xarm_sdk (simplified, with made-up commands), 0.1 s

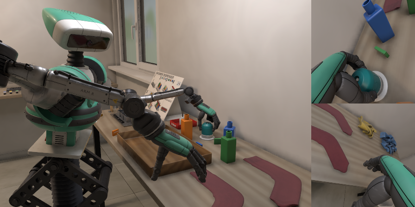R 382 -461 196, 0 0 -100, 100 0 0, 96, tips 15 -12 123, 21 106 124, 4 106 125, -13 107 122, -28 104 102. L 647 280 54, 1 1 -100, -91 42 0, 50, tips 21 -10 124, 23 -76 125, 5 -76 123, -10 -43 56, -22 -42 51. Base. Camera 292 -1121 556, 6 97 -25, 100 -6 -2
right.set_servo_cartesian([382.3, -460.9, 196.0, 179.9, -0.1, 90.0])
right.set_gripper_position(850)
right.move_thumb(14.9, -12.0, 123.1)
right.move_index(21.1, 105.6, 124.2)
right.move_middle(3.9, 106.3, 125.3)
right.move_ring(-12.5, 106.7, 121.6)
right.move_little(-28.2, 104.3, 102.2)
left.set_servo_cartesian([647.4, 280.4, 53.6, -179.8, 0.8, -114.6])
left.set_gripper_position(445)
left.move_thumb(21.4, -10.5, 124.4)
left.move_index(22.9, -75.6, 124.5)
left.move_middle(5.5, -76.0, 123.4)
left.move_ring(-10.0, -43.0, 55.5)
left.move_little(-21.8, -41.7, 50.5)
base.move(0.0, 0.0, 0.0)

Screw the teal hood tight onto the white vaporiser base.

right.set_servo_cartesian([385.2, -459.9, 195.6, 180.0, 0.0, 90.0])
left.set_servo_cartesian([647.5, 281.5, 37.5, -180.5, 0.6, -125.6])
left.set_gripper_position(313)
left.move_thumb(17.8, -46.6, 116.3)
left.move_index(22.4, -61.5, 122.4)
left.move_middle(6.1, -63.3, 120.2)
left.move_ring(-10.1, -43.2, 55.3)
left.move_little(-21.2, -40.8, 51.1)
